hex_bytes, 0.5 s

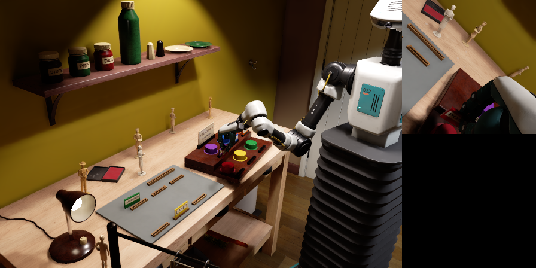R 120 667 1309, -2 99 10, -87 -7 49, 0, tips 15 39 125, 24 53 126, 6 54 125, -10 42 56, -22 41 51. Base. Camera 1684, 1 42 91, 100 -2 0

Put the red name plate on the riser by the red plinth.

80C7F8801800800800FFF7F48078058008008008008008008068137ED8008008006F77AF802
